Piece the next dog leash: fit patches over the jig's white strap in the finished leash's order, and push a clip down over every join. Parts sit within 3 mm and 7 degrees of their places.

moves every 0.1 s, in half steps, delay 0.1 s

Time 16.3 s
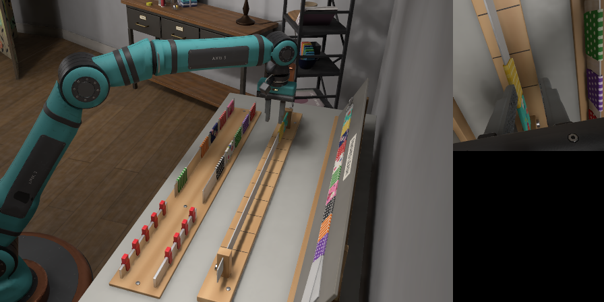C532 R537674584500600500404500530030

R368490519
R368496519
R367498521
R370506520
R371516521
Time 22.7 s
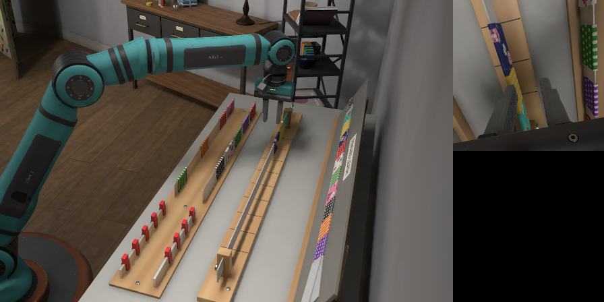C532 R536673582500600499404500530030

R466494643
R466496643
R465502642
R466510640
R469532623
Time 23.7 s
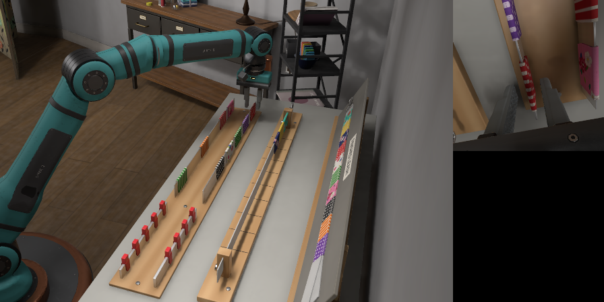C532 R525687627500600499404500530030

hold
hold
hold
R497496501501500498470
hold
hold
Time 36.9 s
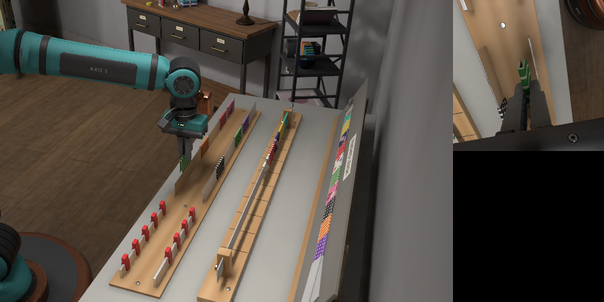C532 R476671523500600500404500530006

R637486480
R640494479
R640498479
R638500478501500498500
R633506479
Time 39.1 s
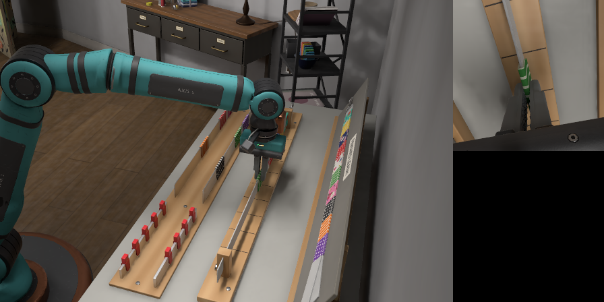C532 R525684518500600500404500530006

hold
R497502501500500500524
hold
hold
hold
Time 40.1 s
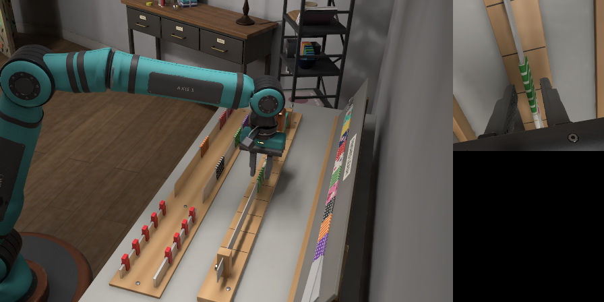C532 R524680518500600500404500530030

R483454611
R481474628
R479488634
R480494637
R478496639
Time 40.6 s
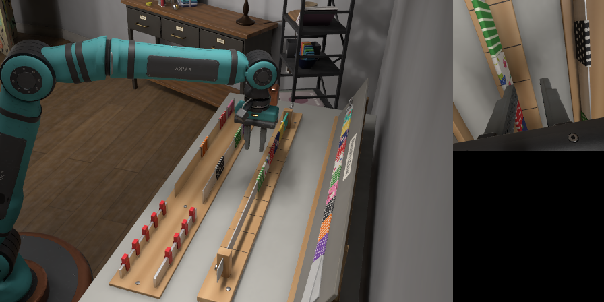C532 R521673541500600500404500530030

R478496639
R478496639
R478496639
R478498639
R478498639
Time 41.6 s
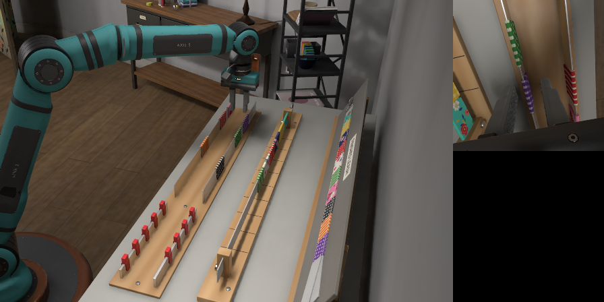C532 R511673598500600500404500530030

R478500639
R480508637
R480520630
R484550602
R487578568
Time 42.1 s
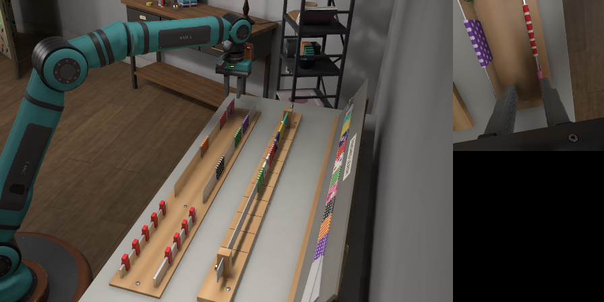C532 R507675627500600500404500530030

R491584535
R496570514
R497540505
hold
hold
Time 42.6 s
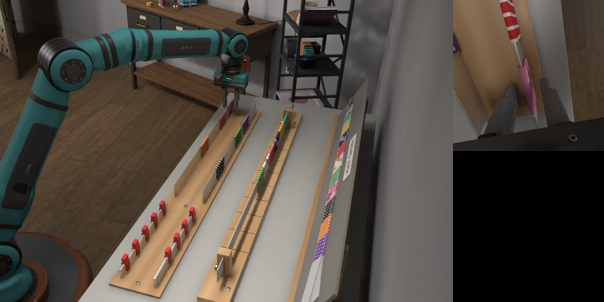C532 R506689633500600500404500530030

hold
hold
R498498499500500500470
hold
hold
hold
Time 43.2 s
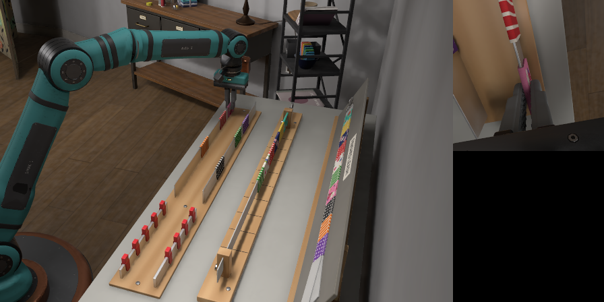C532 R506690633500600500404500530006

R496482499
R496458499
R498424496
R499394490
R500392464
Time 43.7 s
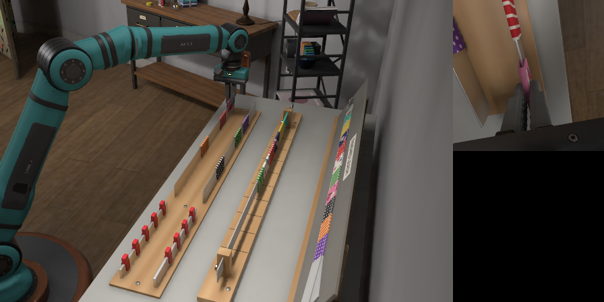C532 R505683633500600500404500530006

R503412426
R505444391
R509472370
R509488362
R507496361
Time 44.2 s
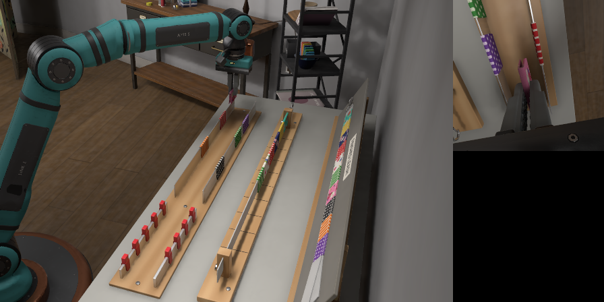C532 R507669615500600501404500529006

R508498360
R507498361
R508496360
R508496360
R508496360
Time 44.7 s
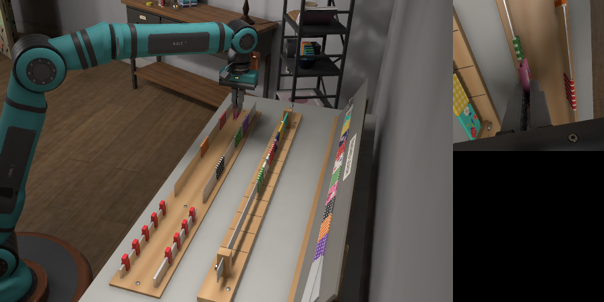C532 R511669586500600501404500530006

R507498361
R507498361
R507496361
R508498360
R508496360
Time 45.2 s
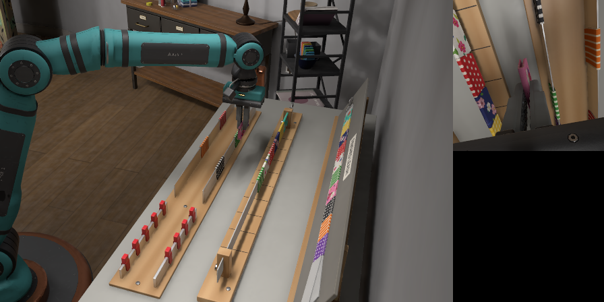C532 R514669557500600501404500529006

R507496361
R505496360
R507498361
R508498360
R509498362
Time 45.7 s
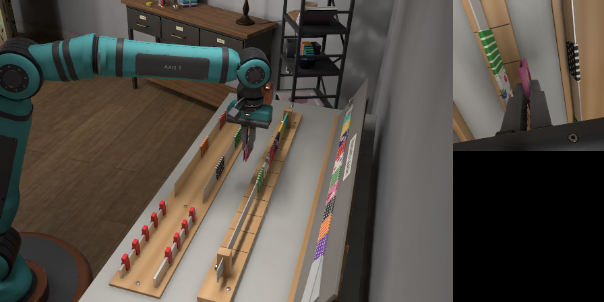C532 R516669528500600501404500529006

R508500364
R505508379
R505518405
R502522439
hold
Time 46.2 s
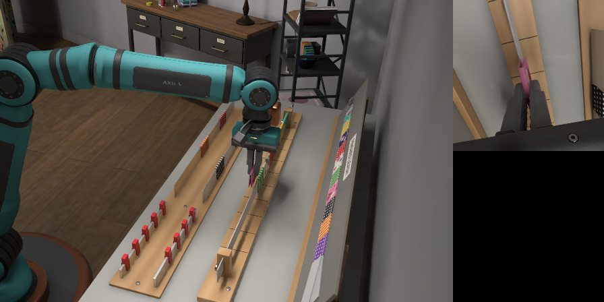C532 R519671503500600501404500530006

hold
R497498498
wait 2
R498504499
R498514499
R497532501
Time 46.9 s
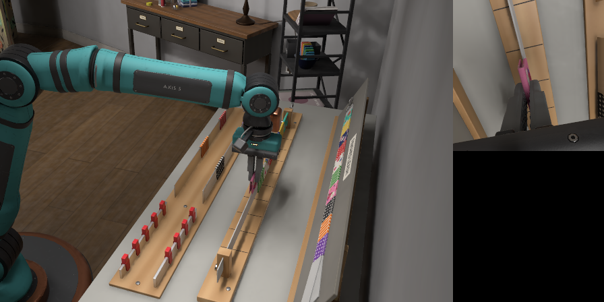C532 R519673501500600500404500530006

R497546501
R497554501
R499550502
R497534501
hold
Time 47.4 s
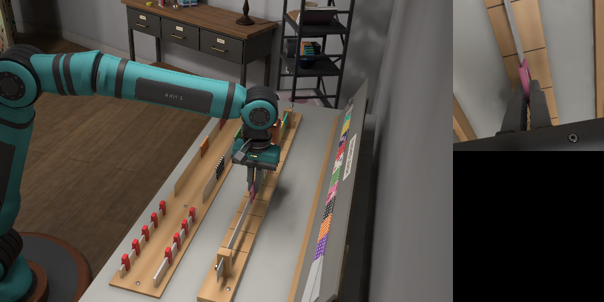C532 R519682501500600500404500530006

hold
hold
R497500501500500500524
hold
hold
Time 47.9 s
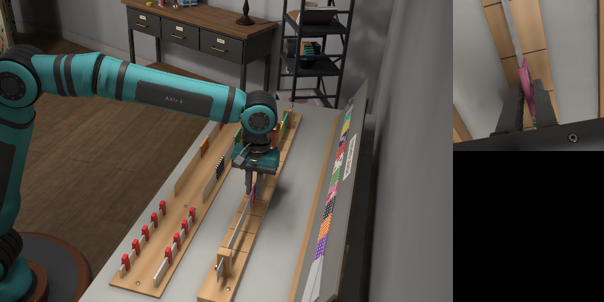C532 R519684501500600500404500530024

hold
R498484499
R498460499
R490442515
R473434545
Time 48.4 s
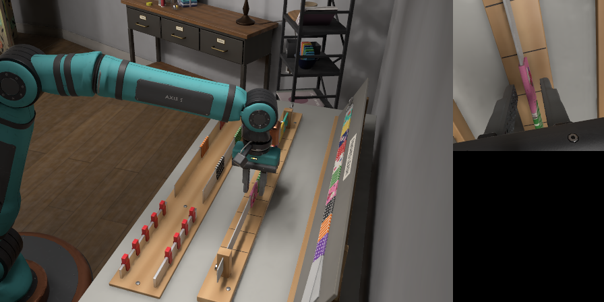C532 R519681501500600500404500530030

R454444578
R440462602
R436480613
R435494618
R433504617
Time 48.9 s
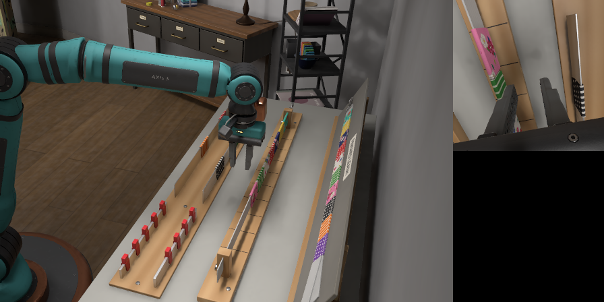C532 R509673518500600500404500529030

R434514615
R444538597
R460566569
R476582537
R487578516
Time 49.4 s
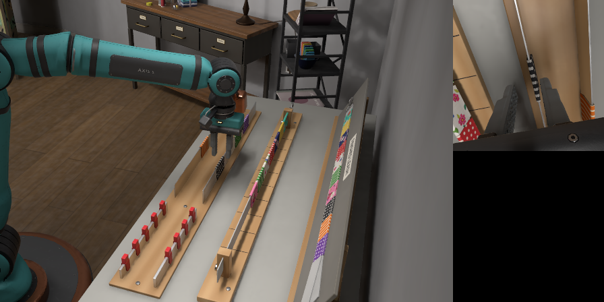C532 R498680538500600499404500529030

R495554504
R497528501
hold
hold
hold
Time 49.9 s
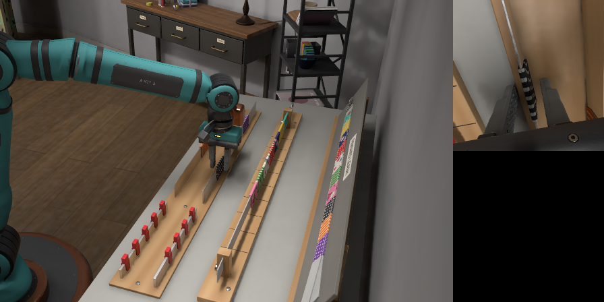C532 R497690539500600500404500530030

R497496501500500500470
hold
hold
hold
R498492499
R498474499
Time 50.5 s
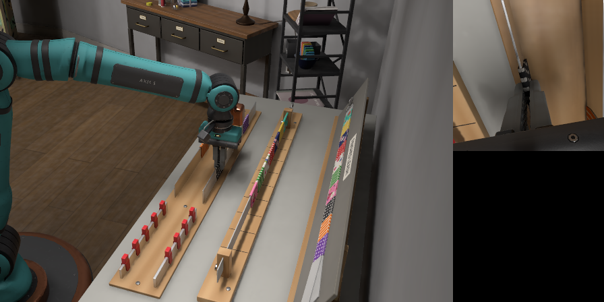C532 R497690539500600500404500530006

R498448499
R498416496
R500396488
R509400458
R519424424
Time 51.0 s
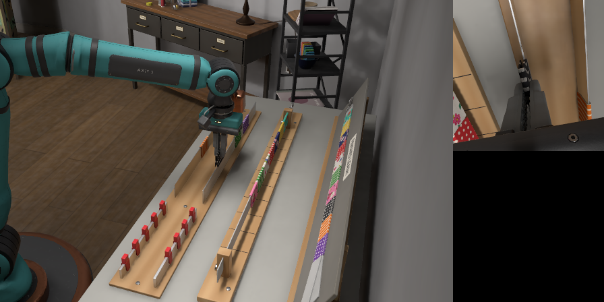C532 R498676538500600500404500529006

R527456393
R531478379
R532490375
R532496375
R533498373
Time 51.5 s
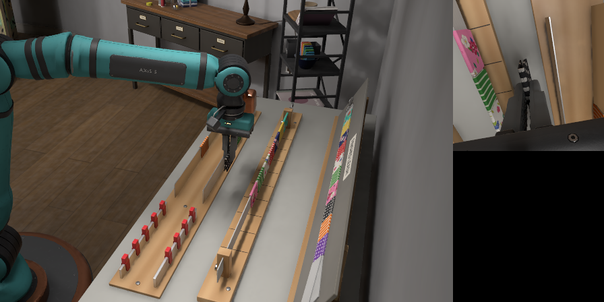C532 R504669517500600500404500529006

R532498375
R533500376
R531506384
R525514404
R516522432
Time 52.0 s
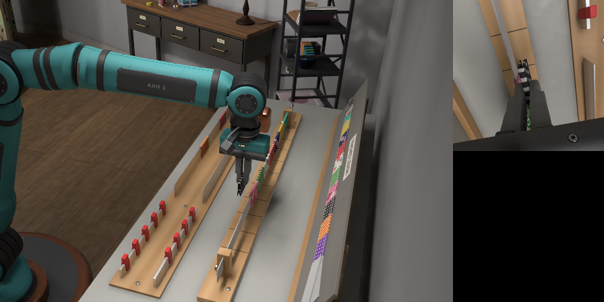C532 R512670491500600500404500530006

R508518462
hold
hold
hold
R497504498
R497514498
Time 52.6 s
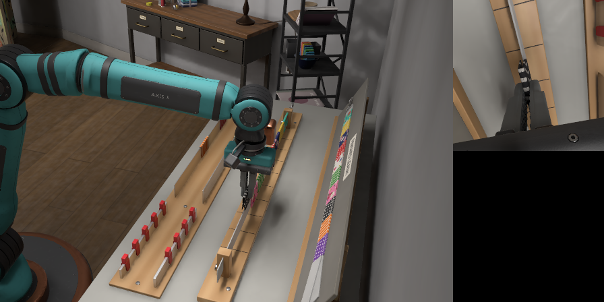C532 R514673485500600500404500530006

R497534501
R499548502
R499556502
R497550501
R497534501
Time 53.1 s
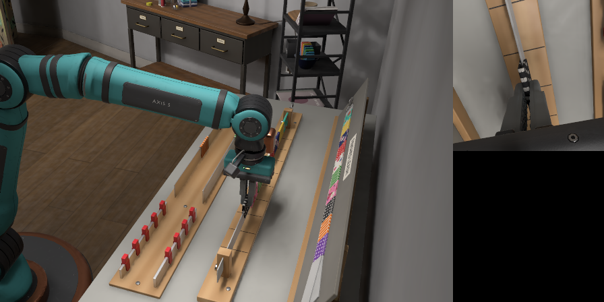C532 R514680485500600500404500530006

hold
hold
hold
R497502501500500500524
hold
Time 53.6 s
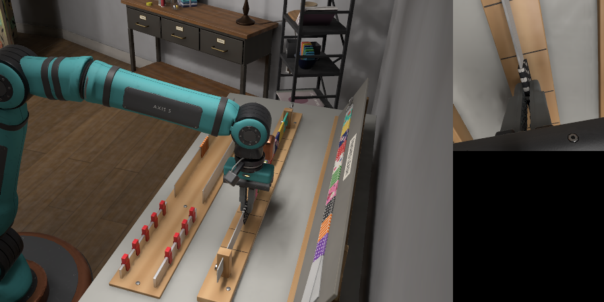C532 R514684485500600500404500530006

hold
hold
R497480501
R497454501
R491434521
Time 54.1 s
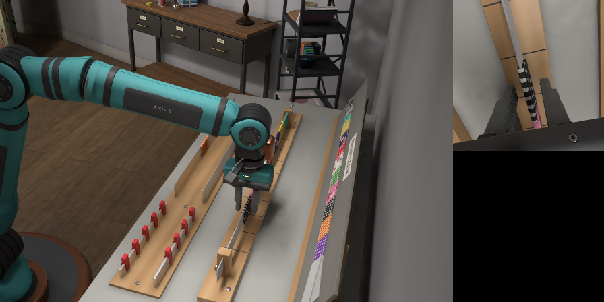C532 R514684485500600500404500530030

R477430557
R465446597
R458466623
R453482634
R453494637
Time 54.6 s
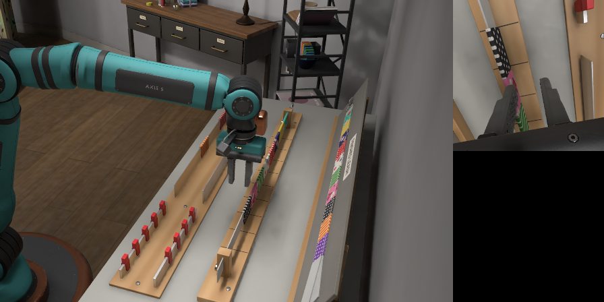C532 R509673500500600499404500530030

R452496639
R452498639
R451496640503500499500
R451496640
R452496639
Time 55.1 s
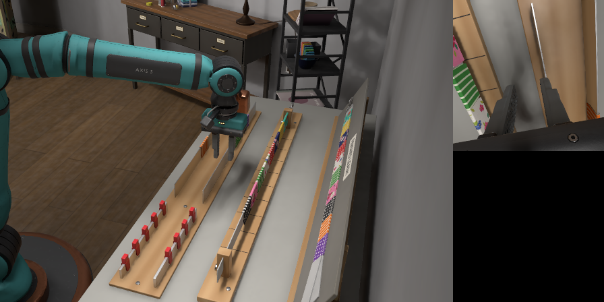C532 R499673529500600499404500530030

R452498639
R452502639
R452510639
R457532620
R468564593
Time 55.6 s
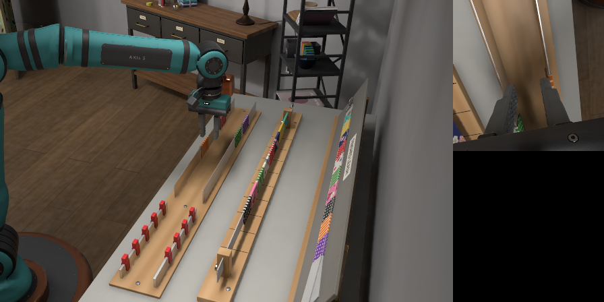C532 R488674557500600500404500530030

R479582558
R489582528
R495560508
hold
R498512499
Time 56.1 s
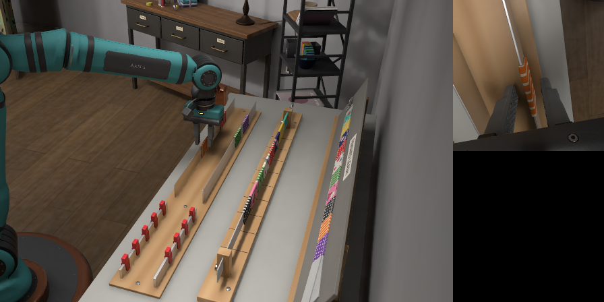C532 R485689567500600500404500530030

hold
hold
hold
R498496499500500500470
hold
hold
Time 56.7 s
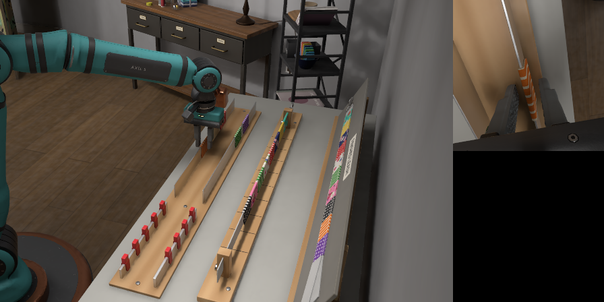C532 R485690567500600500404500530015

hold
R496492499
R496470499
R497442498
R500406493
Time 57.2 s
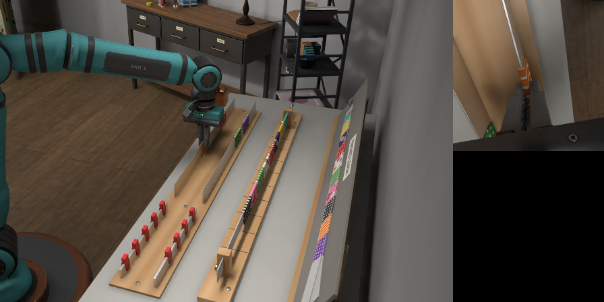C532 R485688567500600500404500530006

R503388478
R509400442
R517430404
R524464375
R527486360
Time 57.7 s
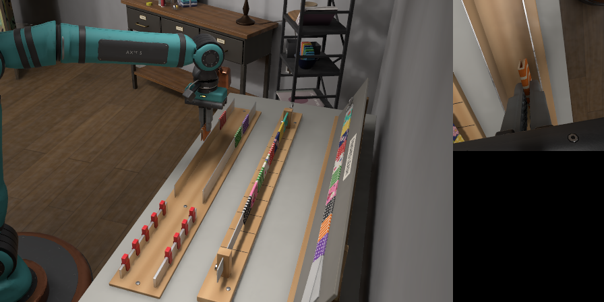C532 R487669557500600501404500530006

R528494358
R528498358
R528498358
R528498358
R526498357
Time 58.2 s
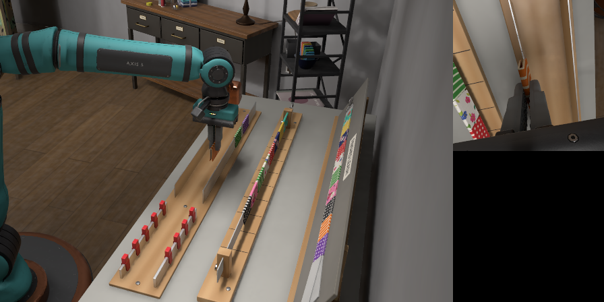C532 R495669528500600501404499530006

R526498357
R526498357
R528498358
R528498358
R527498360
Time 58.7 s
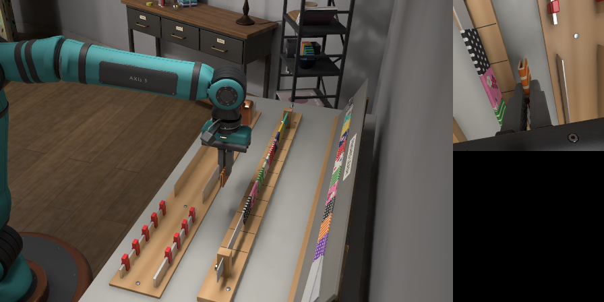C532 R502669499500600501404500530006

R527500360
R525504366
R520514389
R515524419
R506520454
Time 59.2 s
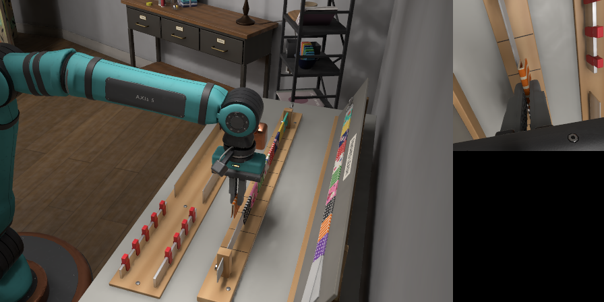C532 R508670472500600501404500530006

hold
hold
hold
hold
R499506502
R499514502
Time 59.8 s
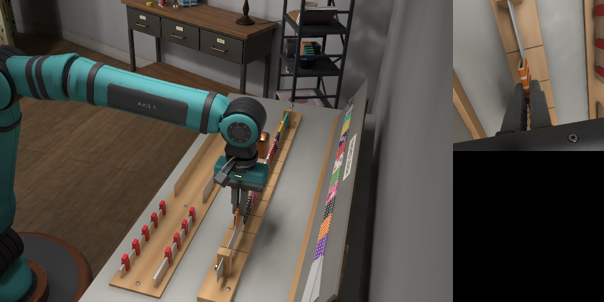C532 R509673468500600500404500530006

R501534503
R499546502
R499554502
R497550501
R497534501
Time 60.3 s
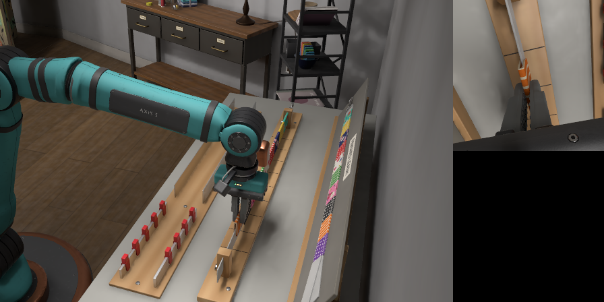C532 R509680468500600500405500530006

hold
hold
hold
R497502501500500500524
hold
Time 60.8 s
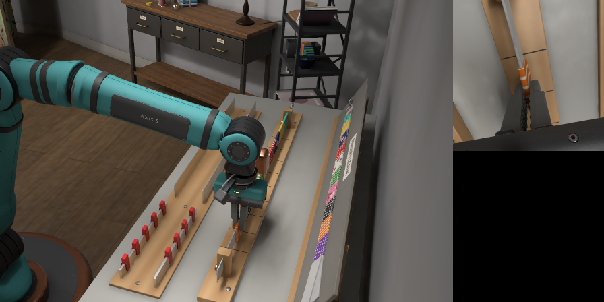C532 R509684469500600500404500530006

hold
hold
R497480501
R498454499
R500434522
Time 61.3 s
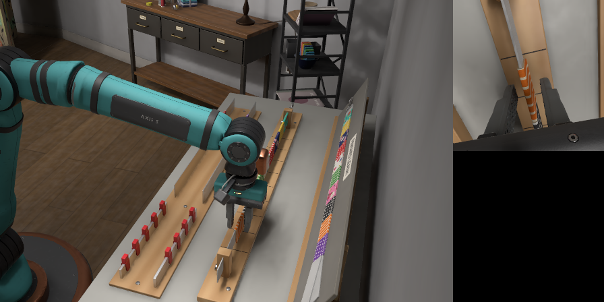C532 R509684469500600500404500530030

R503432562
R508448605
R509468633
R510484642
R510494645
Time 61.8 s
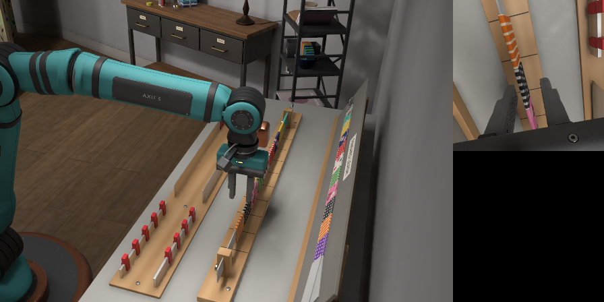C532 R510673485500600500404500530030

R512498646
R512498646
R512498646
R510498645
R510498645
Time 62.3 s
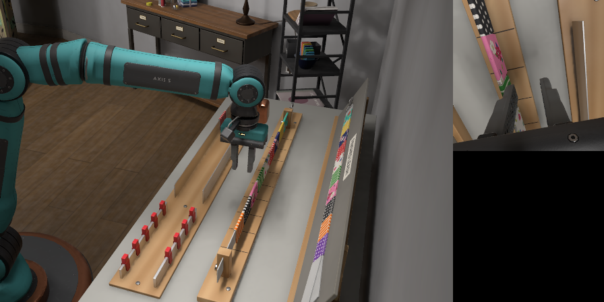C532 R512673516500600499405500530030

R510496645
R510496645
R510496645
R510498645
R512496646
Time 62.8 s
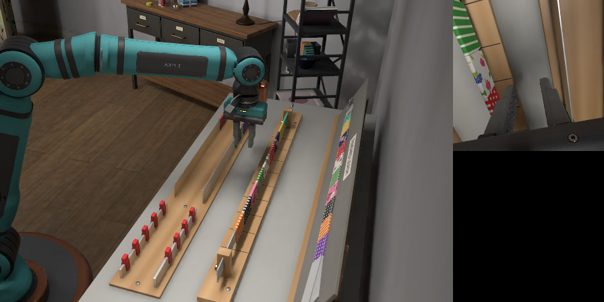C532 R514673546500600499404500530030

R512496646
R512496646
R510498645
R510498645
R510502645
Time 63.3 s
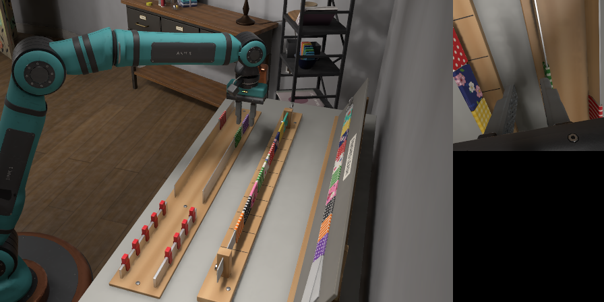C532 R516673577500600500405500530030

R510508645
R508532627
R506564597
R502582559
R500582529
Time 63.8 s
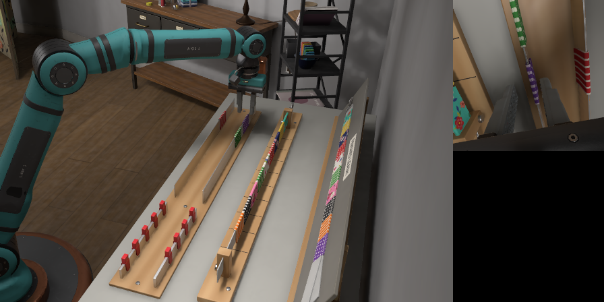C532 R518679603500600500405500530030

R498558511
R496532502
hold
R498500499
hold
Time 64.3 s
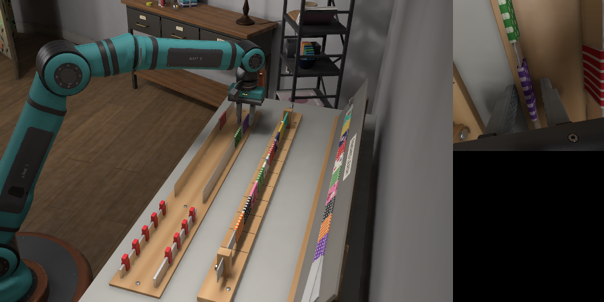C532 R518690605500600500404500530030

hold
hold
R497496501500500500470
hold
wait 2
R497492498
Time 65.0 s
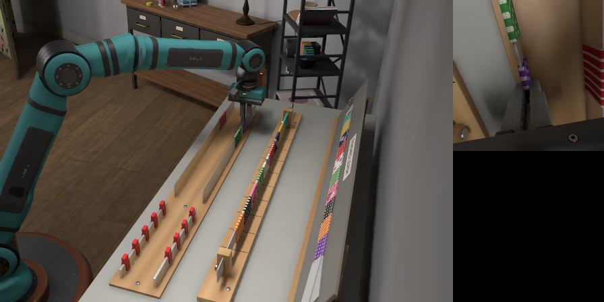C532 R518690605500600500404500530006

R498470499
R497438498
R497402491
R495384475
R490398439
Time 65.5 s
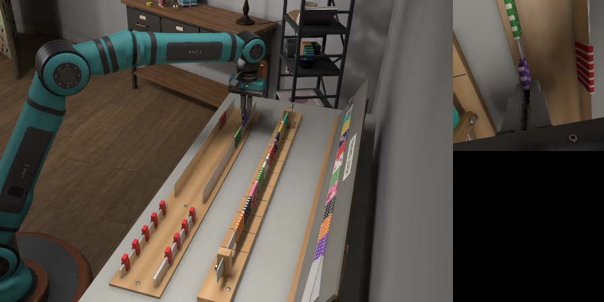C532 R518680605500600500404500530006

R485430399
R482464371
R482484356
R480494355
R479496353
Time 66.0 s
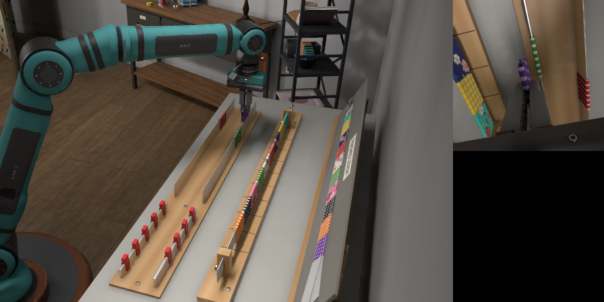C532 R516668583500600501404500530006

R479496353
R479496353
R481498354
R480498355
R480496355
